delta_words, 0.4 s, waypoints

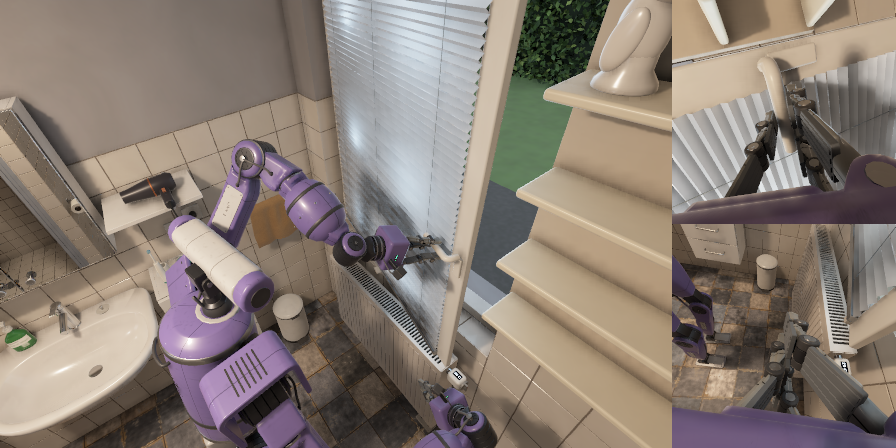R 163 1117 483, -35 64 68, 89 1 45, 0. L 191 654 667, 89 34 31, -32 94 -10, 17. Camera 2064, -7 64 77, 99 11 0

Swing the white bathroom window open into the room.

R up 2 tipaway 0 open 1 L left 90 near 20 cw 5 close 17
